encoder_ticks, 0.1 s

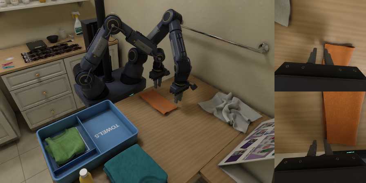R joints -76 56 -22 90 11 53 53, 281 203 50, 0 4 -100, -1 -100 -4, 22. L joints 6 32 16 101 -37 58 30, 466 199 50, 0 4 -100, -1 -100 -4, 22. Torso joints 450. Base. Camera 966 -480 733, -64 48 -61, 60 80 0
1183,2680,1801,3072,2179,2650,2650,22,2112,2407,2228,3197,1629,2704,2392,22,450,0,0,2048

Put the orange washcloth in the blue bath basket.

1182,2609,1788,3105,2164,2682,2640,22,2070,2388,2242,3169,1650,2768,2410,22,450,0,0,2048
